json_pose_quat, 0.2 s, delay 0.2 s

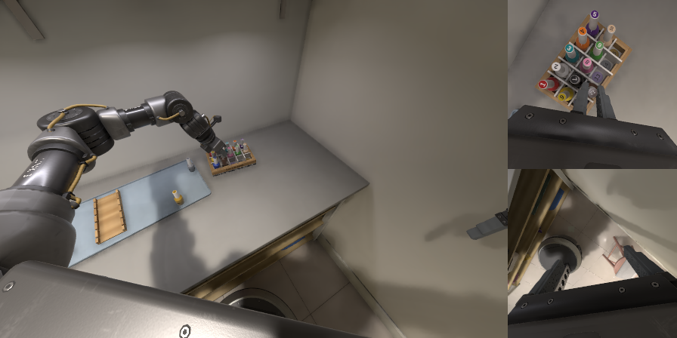R 365 -518 229, 0 0 -100, 0 -100 0, 110. L 657 248 103, 36 -25 -90, -56 -83 0, 16. Base. Head 10 48. Camera 128 14 613, 66 12 -74, 17 -98 0
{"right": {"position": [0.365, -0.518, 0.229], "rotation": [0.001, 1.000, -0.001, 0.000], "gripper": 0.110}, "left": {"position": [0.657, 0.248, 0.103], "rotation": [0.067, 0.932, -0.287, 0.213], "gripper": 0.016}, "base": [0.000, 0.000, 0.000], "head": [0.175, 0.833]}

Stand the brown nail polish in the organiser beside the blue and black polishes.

{"right": {"position": [0.364, -0.518, 0.229]}, "left": {"position": [0.657, 0.247, 0.079], "rotation": [0.066, 0.932, -0.287, 0.213], "gripper": 0.000}, "head": [0.174, 0.833]}
